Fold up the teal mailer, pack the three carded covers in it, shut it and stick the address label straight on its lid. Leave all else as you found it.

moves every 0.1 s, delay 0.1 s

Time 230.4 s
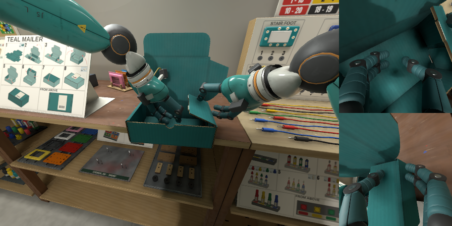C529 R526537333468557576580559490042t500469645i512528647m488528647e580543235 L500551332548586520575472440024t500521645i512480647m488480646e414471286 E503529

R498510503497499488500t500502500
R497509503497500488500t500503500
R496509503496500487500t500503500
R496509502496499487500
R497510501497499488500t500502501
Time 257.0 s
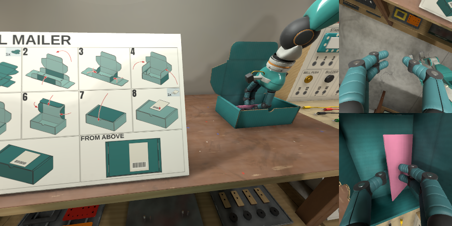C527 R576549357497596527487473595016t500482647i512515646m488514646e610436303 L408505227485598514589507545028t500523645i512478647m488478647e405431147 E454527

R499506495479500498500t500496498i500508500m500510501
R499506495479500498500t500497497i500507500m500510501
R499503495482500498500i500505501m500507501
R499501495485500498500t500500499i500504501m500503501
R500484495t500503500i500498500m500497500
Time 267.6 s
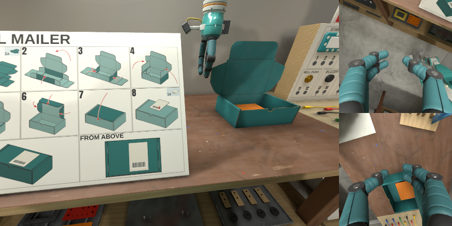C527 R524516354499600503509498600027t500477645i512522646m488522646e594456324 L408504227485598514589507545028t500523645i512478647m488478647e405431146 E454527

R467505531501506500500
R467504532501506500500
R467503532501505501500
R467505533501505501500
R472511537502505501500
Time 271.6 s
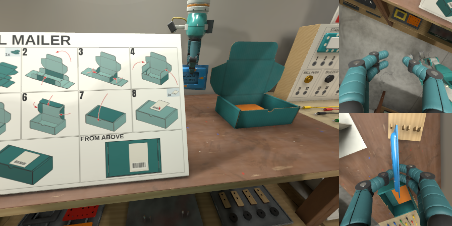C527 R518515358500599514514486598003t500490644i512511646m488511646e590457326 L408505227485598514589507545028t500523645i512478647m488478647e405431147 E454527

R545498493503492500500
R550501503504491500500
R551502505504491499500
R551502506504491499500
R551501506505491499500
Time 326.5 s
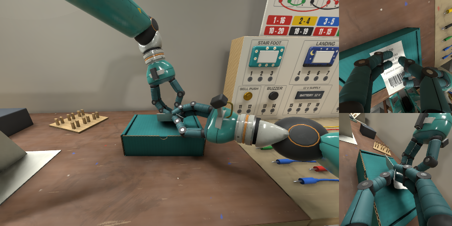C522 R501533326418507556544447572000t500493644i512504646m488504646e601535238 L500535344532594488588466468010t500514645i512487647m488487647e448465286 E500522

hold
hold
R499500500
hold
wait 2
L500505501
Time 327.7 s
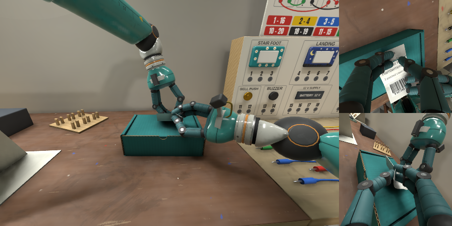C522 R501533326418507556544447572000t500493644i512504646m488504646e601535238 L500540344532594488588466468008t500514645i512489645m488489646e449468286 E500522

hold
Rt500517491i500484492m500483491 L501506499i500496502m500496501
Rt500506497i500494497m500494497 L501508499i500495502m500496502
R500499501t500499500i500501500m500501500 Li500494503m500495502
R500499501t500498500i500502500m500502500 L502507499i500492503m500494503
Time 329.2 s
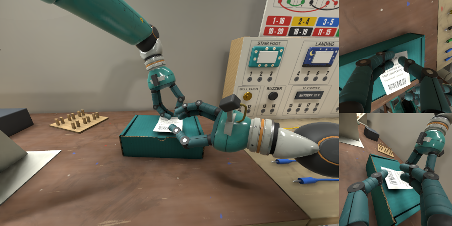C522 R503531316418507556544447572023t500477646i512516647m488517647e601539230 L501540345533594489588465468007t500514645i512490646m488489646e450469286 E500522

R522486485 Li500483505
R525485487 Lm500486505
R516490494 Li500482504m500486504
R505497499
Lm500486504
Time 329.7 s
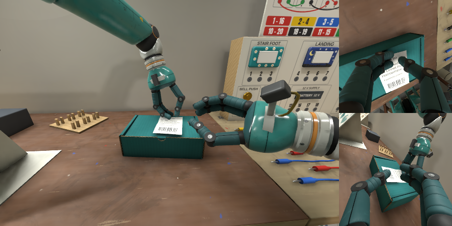C522 R512525310418508556544447572018t500482646i512517647m488517647e611535223 L501539345533594489588465468009t500514645i512489646m488488646e449469286 E500522

Li500482505
Lm500486504
Lm500485504
R501500502 Li500482505
R501500503 Li500482505
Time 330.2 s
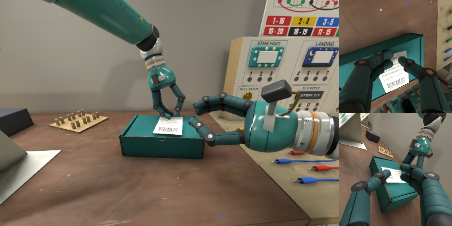C522 R512525310418507556544447572018t500482646i512517647m488517647e611534223 L501539344533594489588465468009t500514645i512488646m488488646e450469286 E500522

hold
Li500482505
Li500481505
Lm500485504
R508494501 L497506500
R523483501 L497498500
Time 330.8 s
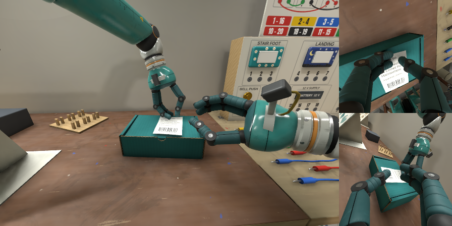C522 R512525310418507556544447572018t500482646i512517647m488517647e611534223 L501539344533594489588465468010t500514645i512487646m488487646e449469286 E500522

R535475500 L498496497i500482505m500486504
R537475499 L499499491
R537479499 L499505488i500492502m500497501
R537483498 L499511491i500497501m500501500
R538486498 L500514494i500500501m500504499
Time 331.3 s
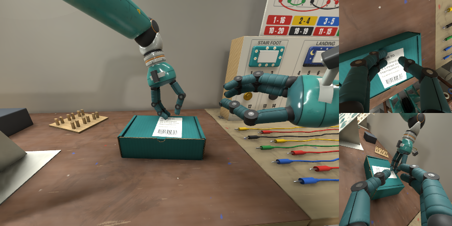C522 R529514310418508556544447572018t500482646i512517647m488517647e625520219 L501537342532594489588466468022t500514645i512475650m488475650e445463286 E500522

R538489499 L500515496i500501500m500505499
R529492500 L502514495498500500500i500501500m500505499
R514497500 L503513495498499499500i500501500m500505500
L503511496498497499500i500500501m500503500
L502509497498495500500i500499502m500501501
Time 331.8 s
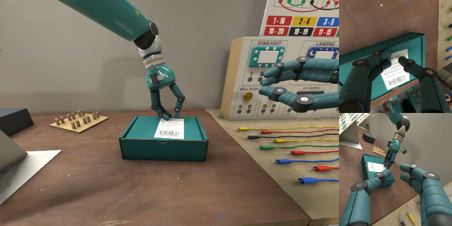C522 R545509309417508556544447572018t500482646i512517647m488517647e627519210 L500539341532594491589467469012t500514645i512484647m488485647e444463286 E500522

L503508497498495500500
L503508496498495499500
L502508497499496500500m500497501
L502507497499498500500
Lm500496501
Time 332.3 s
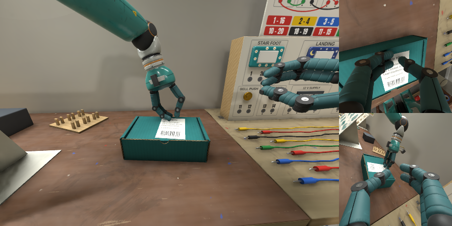C522 R545509309418508556544447572018t500482646i512517647m488517647e627520210 L501539341533594493591466477008t500514645i512488646m488489646e442462286 E500522

Li500494502m500496501
Lm500495501
hold
hold
R500501500 Lm500495502
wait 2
Li500495503
Lm500495502
L500506498
L500497498
L499487495i500494502m500495502
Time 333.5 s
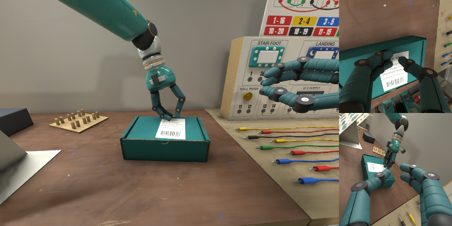C522 R545509309418508556544447572018t500482646i512517647m488517647e627520210 L501539341534594494591466478010t500514645i512487647m488487646e442462286 E500522

L494487481m500499500
L489494466i500502499m500503499e471469493
L489507468i500504498
L494516484i500504498
L499519495
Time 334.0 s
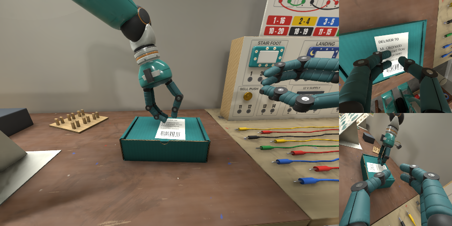C522 R545509309418508556544447572018t500482646i512517647m488517647e627520210 L498536330533594493591466478012t500514645i512484648m488485647e432451284 E500522

L500512500
L500499500
L501488499
L500484490
L498491473
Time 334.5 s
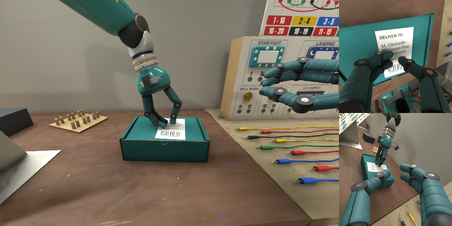C522 R545509309418508556544447572018t500482646i512517647m488517647e627520210 L497538329533594492591466478010t500514645i512487646m488487647e431452284 E500522

L497506472
L499516485
L500518497
L500512500
L500499500i500499501
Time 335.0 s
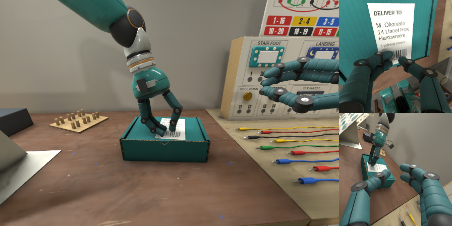C522 R545509309418508556544447572018t500482646i512517647m488517647e627520210 L496540320533594493592466478009t500514645i512488646m488488646e428448282 E500522

L500486499e500490497
L513483499e510489498
L533490498e525497502
L534506496e527507505
L519517498e517511505
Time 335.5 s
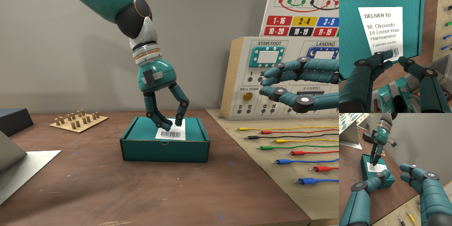C522 R545509309418508556544447572018t500482646i512517647m488517647e627520210 L503535319533594492591466478010t500514645i512487647m488487647e432446282 E500522

L504517500e506511503
L499512500e501508502
L499498500e500499500
L500486500i500497501e498491498
L501482511e501496499
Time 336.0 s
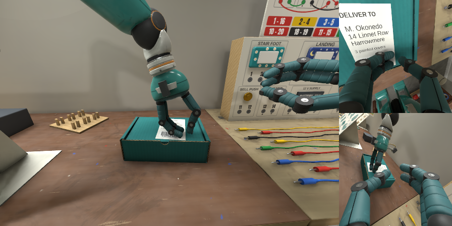C522 R545509309418508556544447572018t500482646i512517647m488517647e627520210 L507540319533594492592466478008t500514645i512489646m488488646e437449283 E500522

L502490527i500499500e509511503
L502506528
L502517515
L501516504
L500509500
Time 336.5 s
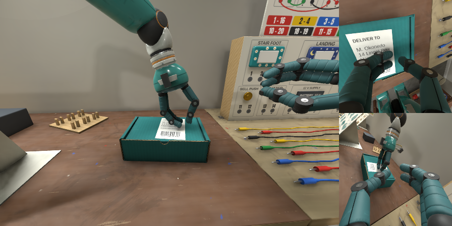C522 R545509309418508556544447572018t500482646i512517647m488517647e627520210 L508539328533594492591466478010t500514645i512487647m488487647e440454284 E500522

L500499499
L500488499
L501484511i500498501
L503490528
L502505527
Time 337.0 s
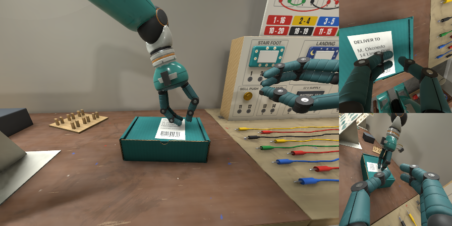C522 R545509309418508556544447572018t500482646i512517647m488517647e627520210 L508536330533594493591466478010t500514645i512487646m488487647e440453284 E500522

L501516514
L500516504
L500510501
L500500500
L501488500
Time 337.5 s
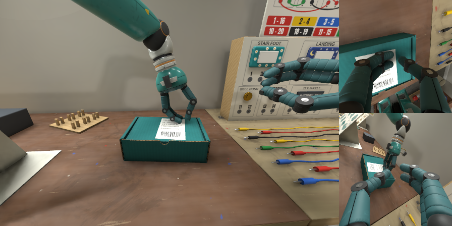C522 R545509309418508556544447572018t500482646i512517647m488517647e627520210 L509540338534594492591466478008t500514645i512489645m488489646e446462286 E500522

L488485501m500497501
L467490503m500499500e475487499
L465504502e476496500
L481514502e489505501
L496518500
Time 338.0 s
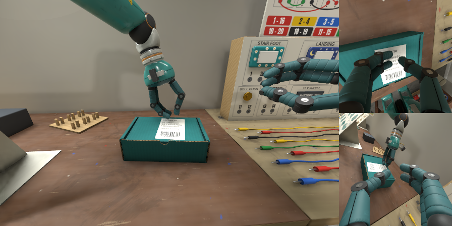C522 R545509309418508556544447572018t500482646i512517647m488517647e627520210 L499536338533594493591466478011t500514645i512487647m488486647e438457285 E500522

L501511500
L501500499i500498501
L501488499
L499479500
L496477501
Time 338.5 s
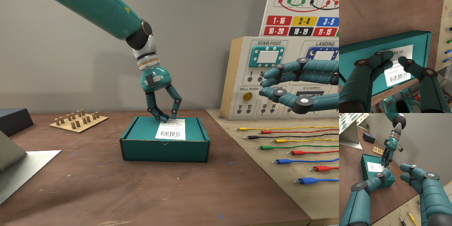C522 R545510309418508556544447572018t500482646i512517647m488517647e627520210 L498538338533594492591466478010t500514645i512487646m488487646e437458285 E500522

L496485500
hold
hold
hold
hold
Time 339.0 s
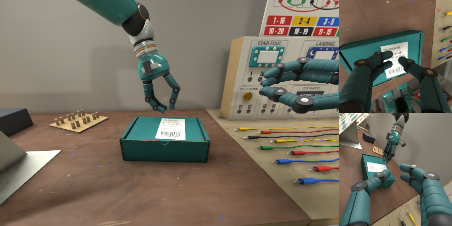C522 R545509309418508556544447572018t500482646i512517647m488517647e627520210 L496531338533594492591466478010t500514645i512487647m488487647e436454285 E500522

R503498500t500495500i500505500m500505500 L490486497t500506500i500495500m500495500
R506496500t500487500i500513500m500513500 L479471494t500514500i500486500m500486500
R508494499 L470463490t500515500i500484500m500484500
R508494499e504495497 L465467484t500511500
R509493500e504495498 L462469479i500494500m500494500
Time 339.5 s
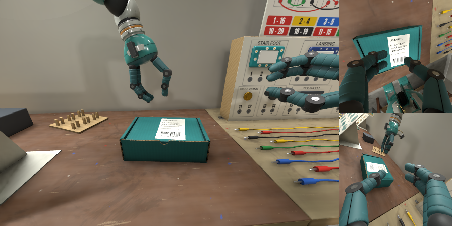C522 R548507309418508556544447572040t500470646i512528647m488528647e627519209 L487520335534594493591466478037t500528645i512474647m488474647e427446282 E500522

R509493500e503496498 L463472475e462472477
R507494500e502498498 L468476475e468476477
R505495499e501498499 L475482478
R503498500e501499499 L486492487
L495497496
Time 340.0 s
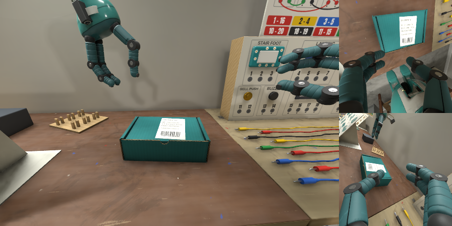C522 R551504309418508556544447572044t500469646i512530647m488530647e629517208 L470507323534594493591466478043t500531645i512470647m488470647e408433270 E500522

hold
hold
hold
hold
R500500499
R500500499
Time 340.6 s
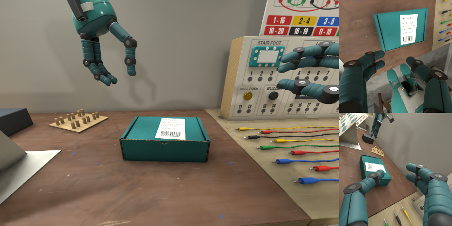C522 R551504309418508556544447572044t500469646i512530647m488530647e629517208 L470507322533594492591466478044t500531645i512470647m488470647e407432269 E500522

hold
hold
hold
hold
hold
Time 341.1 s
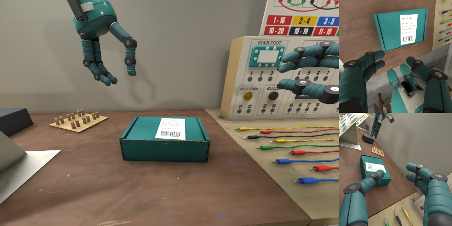C522 R551504308418508556544447572044t500469646i512530647m488530647e629517208 L470507322533594492591466478044t500531645i512470647m488470647e407432269 E500522

hold
hold
hold
hold
hold
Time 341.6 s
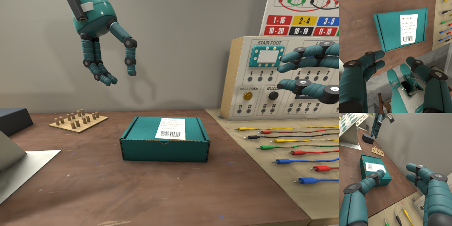C522 R551504308418508556544447572044t500469646i512530647m488530647e629517208 L470507322533594492591466478044t500531645i512470647m488470647e407432269 E500522

done
